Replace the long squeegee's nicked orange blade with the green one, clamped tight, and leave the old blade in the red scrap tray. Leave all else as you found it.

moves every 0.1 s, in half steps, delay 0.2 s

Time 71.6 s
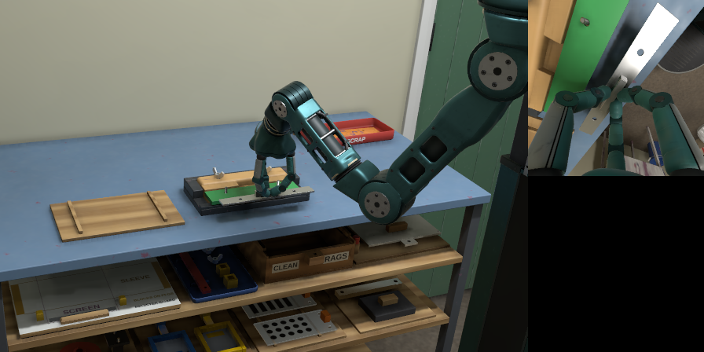C525 R511675606500600500542500409008t500484652i509505649m491505650e566650561

R498498518i496494497m504493496
R499498504i497493497m504493496
Ri497493497m504492496
Rt500515492i497493497m504492496
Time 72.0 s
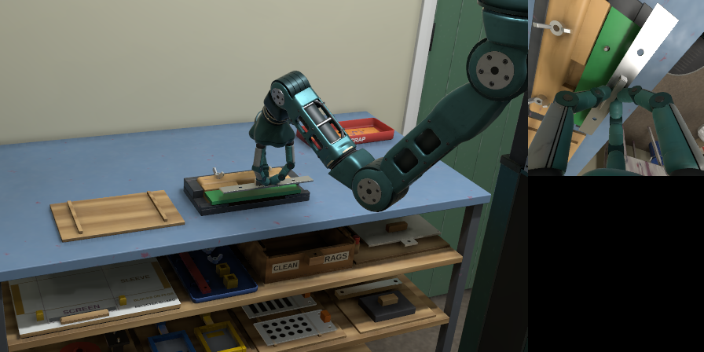C525 R511672616500600500541500409008t500484652i509505649m491505650e564648566

R498500501i498493497m503492497
R484500510i498493498m503492497
R470500522500498500500i498493498m503492497
R461502527i498492498m503492497
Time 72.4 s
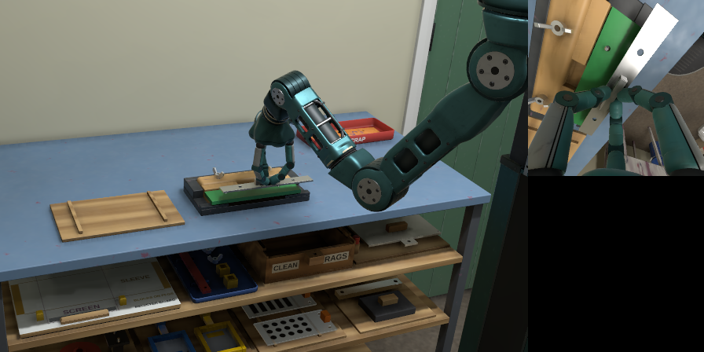C525 R511672616500600500541500409008t500484652i509505649m491505650e564648566

R465502526i498492497m502492497
R476506517i498492497m502491497
R488510509i499492497m502491497
R497512503i499492497m502491497
